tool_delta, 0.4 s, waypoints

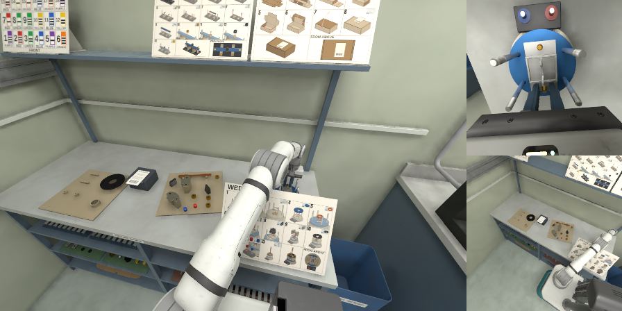R 289 694 698, 0 100 0, -97 0 22, 18. Base. Head -77 36. Camera 780, 0 58 81, 100 0 0

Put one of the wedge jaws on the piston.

R501508428500500501500
